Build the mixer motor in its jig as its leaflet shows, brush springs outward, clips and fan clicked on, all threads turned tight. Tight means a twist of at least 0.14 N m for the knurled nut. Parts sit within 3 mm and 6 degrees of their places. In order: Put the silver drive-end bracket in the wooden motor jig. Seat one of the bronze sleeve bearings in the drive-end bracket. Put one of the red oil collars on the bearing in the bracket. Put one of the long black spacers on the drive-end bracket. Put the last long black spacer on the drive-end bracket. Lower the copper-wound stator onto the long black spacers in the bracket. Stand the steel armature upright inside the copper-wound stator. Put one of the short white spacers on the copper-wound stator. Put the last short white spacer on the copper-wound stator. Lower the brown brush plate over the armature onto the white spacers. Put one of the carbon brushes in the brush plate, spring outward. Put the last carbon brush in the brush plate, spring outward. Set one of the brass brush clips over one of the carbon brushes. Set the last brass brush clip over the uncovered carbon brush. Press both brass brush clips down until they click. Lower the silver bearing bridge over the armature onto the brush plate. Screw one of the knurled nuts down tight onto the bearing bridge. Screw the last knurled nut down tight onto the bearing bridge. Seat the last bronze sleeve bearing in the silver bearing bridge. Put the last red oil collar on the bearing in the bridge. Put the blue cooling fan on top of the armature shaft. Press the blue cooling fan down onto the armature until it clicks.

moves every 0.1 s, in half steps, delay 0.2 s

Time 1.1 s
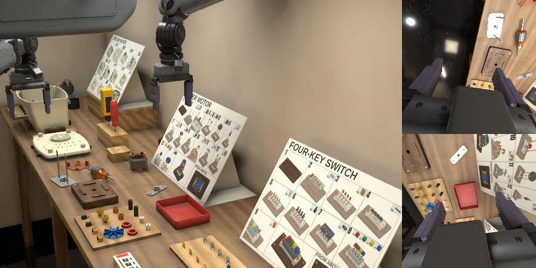C518 R477604646500600500589500545094e539507619 L368611653500600500589500545094e364563564

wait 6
R498500501 L499502498
R484498504503498503500 L491508488
R467496509509496507500 L482518477500502500500
R445496513513492512500 L471530460500504500500
R426494518519488516500 L464540446500504500500
R407492521523486521500 L455548434500504500500
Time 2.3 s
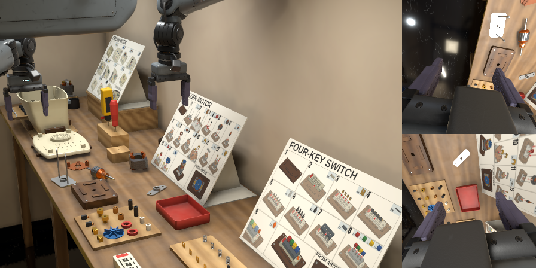C518 R472604648497600505588501547094e538508620 L366614649500600500590500544094e363566558

R397490523525486525500 L450550427500506500500
R394486525527484524500 L447548424500506500500
R394482525528484523500 L446546422500506500500
R398472529529490525500 L445542421500506500500
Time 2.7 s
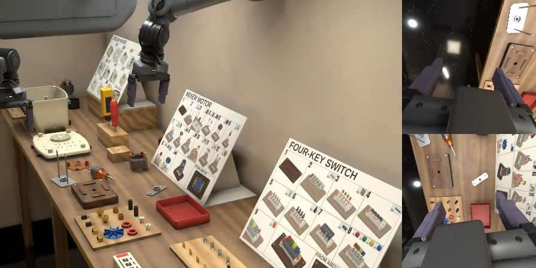C518 R451602653479596521582505557094e534514623 L356625634500600500592500540094e361574543

R403460532532498526500 L444536419500506500500
R411446535534508527500 L444532419500508500500
R425436538536518527500 L442532418498508501500
R460430541532532522500 L444532417498506501500
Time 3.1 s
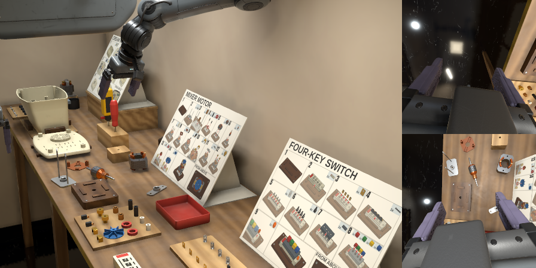C518 R427593660460581543579506561094e530520624 L342634614500600501594499535094e361578528

R496432540524544518500e492508501 L444530417500506500500
R523450532513546512500e491504506 L448528422500506500500
R537468522504544505500e485520506 L450524427500506500500
R537478518501536502500e480540499 L445520425501506502500
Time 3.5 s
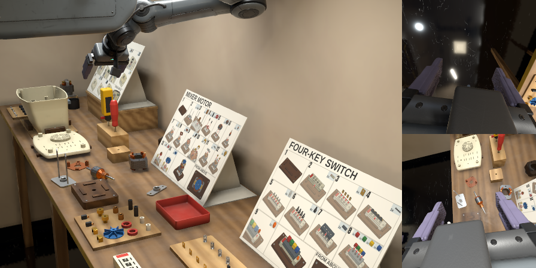C518 R424579668467566568593508537094e529523625 L329641596500600500595500530094e362579515

R532486511501526502500e478546494 L441516420505506502500
R522494506500516500500e484536498 L441514416507506502500
Re491518499 L444508417508506503500
R503502503 L445504425508506503500
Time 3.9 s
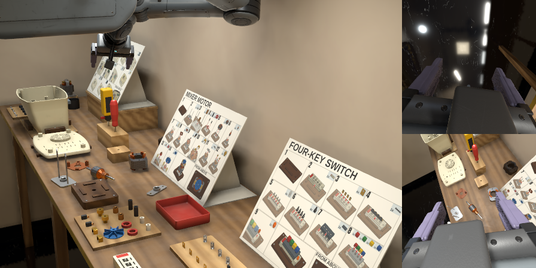C518 R430576670479565573598510519094e525530624 L318644581500600503597500526094e365579505

L452502433507506502500e509498484
L466502451507504502500e505500490
L476502466
L488502481
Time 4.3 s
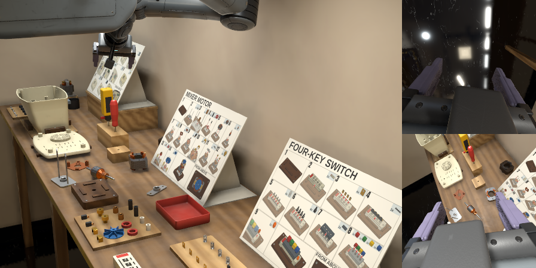C518 R431576671481565573598509517094e524531624 L307645565498600509598500521094e367578501

L496500495500502500500
hold
L500500500500500500500
L500500500
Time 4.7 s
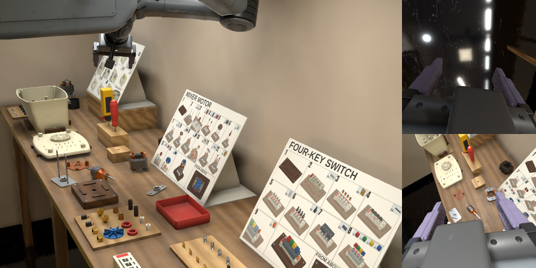C518 R431576671481565573598509517094e524531624 L305645562498599511598500520094e367578501

R500494500e502490499 L500494500e499492498
R500480500e502476499 L500480500e499478498
R500462500e500464500 L501464502e500464500
R500450500e494466500 L501452502e504458505
R499448498e489472500 L500448500e506458509
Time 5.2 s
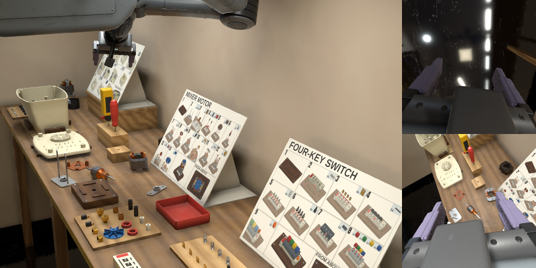C518 R431573671481565573598509517094e524527624 L305642561498599510598500520094e368574501

R497452499e489472500 L499450498e506460509
R500460500e500458500 L498458501e499458498
R501474502e515440500 L501474502e487460484
Le490478485
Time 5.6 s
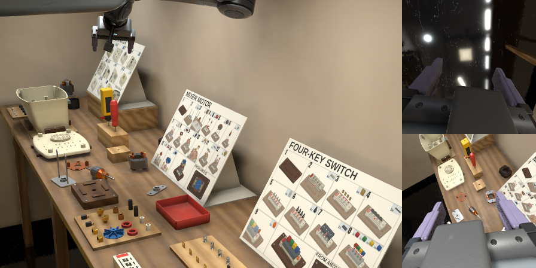C518 R430561671481565573598509518094e523519624 L305631561498599511598500520094e368564502

hold
hold
hold
R500498500
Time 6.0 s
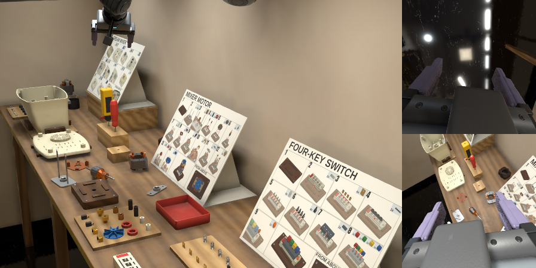C518 R431559671481565573598509517094e524515624 L305629561498599510598500520094e367561500

B500500499
B500501495
B499501488
B498502480
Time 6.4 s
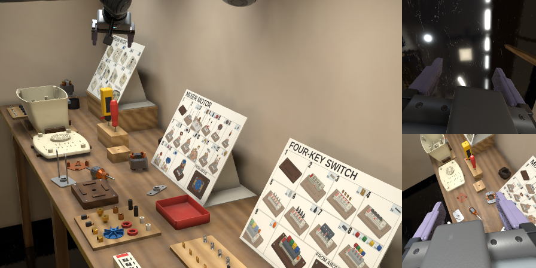C518 R431559671481565573598509517094e524515623 L305629562498599510598500520094e367561501

B497503472
B497504465
B497504458
B497505451
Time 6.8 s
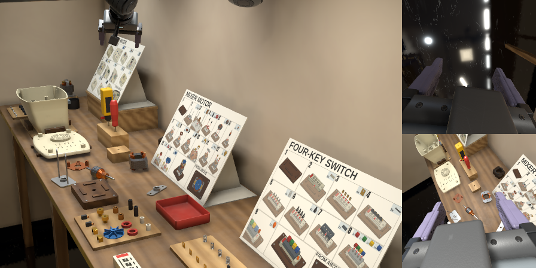C518 R442559668487565575599509509094e531515613 L307629570499599511599500512094e364561504

B496505445
B495506440
B495507435
B495507431
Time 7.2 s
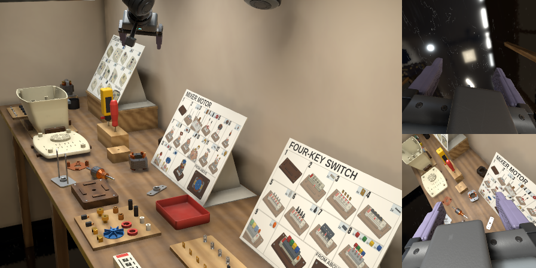C518 R460559661498565576599509495094e542515591 L313629584500599511600500497094e358561511

B494507427
B494508423
B494508421
B494508420
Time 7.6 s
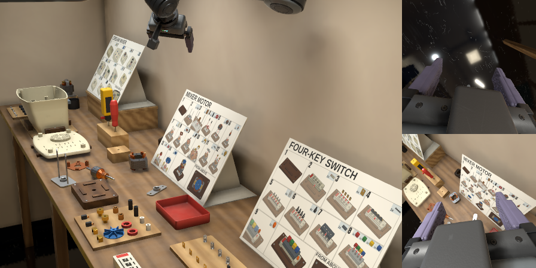C518 R485559646515565574596509473094e550515559 L325629602503599510597500476094e353561522

B494509419
B494509418
B494508419
B494508421
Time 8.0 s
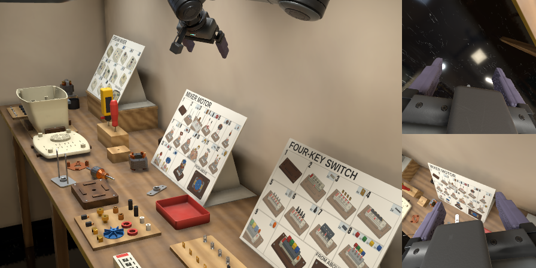C518 R509559623533565568586509450094e550515522 L343629620505599509588500452094e350561535

B494508422
B494508425
B494507429
B495507433
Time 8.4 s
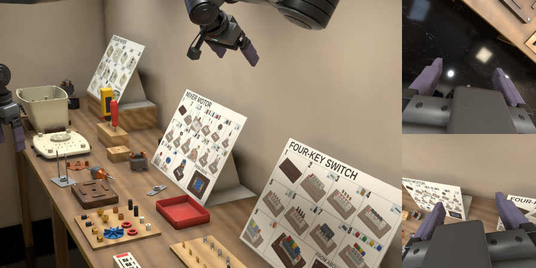C518 R526559595548565558572509431094e542515488 L364629633507599508574500432094e351561548

B495506437
L500498502 B496506443
B496505449
B496505455
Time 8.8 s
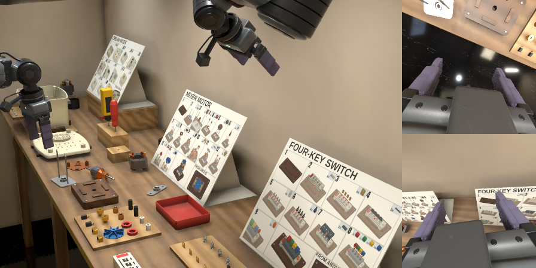C518 R535559569559565548556509418094e529515462 L384629639509599506558500419094e354561558

B497504462
B498503469
B498502476
B498501484
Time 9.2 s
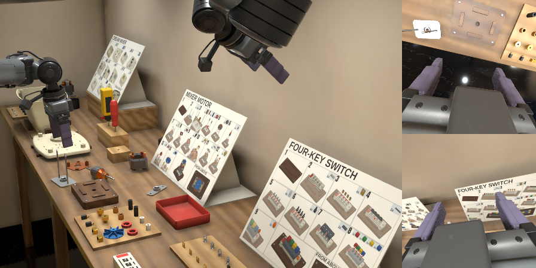C518 R538559550565565539544509411094e519515447 L398629641509599505546500411094e357561564

B499501492
hold
hold
hold
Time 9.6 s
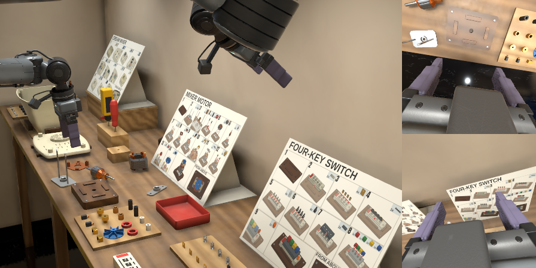C518 R538559546566565536541509409094e516515444 L401629641510599504544500410094e357561565

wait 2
E501500
E513501
E535502
E564503
